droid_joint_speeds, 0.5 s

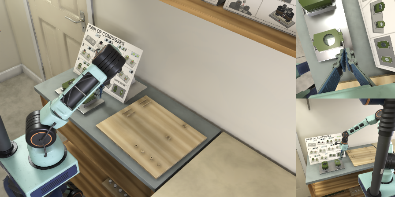R joints 28 47 65 113 -43 45 -36, 444 224 65, -1 24 -97, 100 4 0, 2. Torso joints 352. Base. Camera -271 -859 1147, 53 54 -65, 72 -69 2

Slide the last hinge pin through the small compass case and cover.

[-0.03, 0.00, -0.01, -0.01, 0.00, 0.00, 0.02, 1.00, 0.000, 0.000, 0.000, 0.000]
